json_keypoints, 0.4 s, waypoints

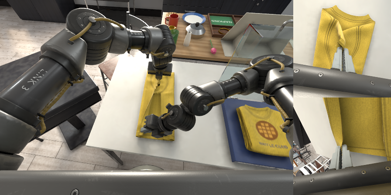R 335 10 39, 9 60 -79, -12 -79 -61, 4. L 623 -69 72, 31 -5 -95, -14 -99 1, 4. Base. Head 0 56. Camera 121 0 618, 56 0 -83, 0 -100 0
{"right": {"points": [324.2, -62.2, 134.7, 336.4, 19.3, 46.7, 333.7, 0.4, 32.1]}, "left": {"points": [585.6, -62.8, 185.9, 621.2, -80.8, 72.1, 624.7, -57.1, 72.0]}, "base": [0.0, 0.0, 0.000], "head": [-0.002, 0.977]}

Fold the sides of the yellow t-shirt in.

{"right": {"points": [322.4, -76.4, 119.2, 335.7, 12.1, 38.6, 333.6, -2.4, 24.9]}, "left": {"points": [578.0, -73.8, 158.9, 618.6, -93.0, 46.9, 622.4, -67.9, 46.9]}, "base": [0.0, 0.0, 0.001], "head": [-0.004, 0.976]}
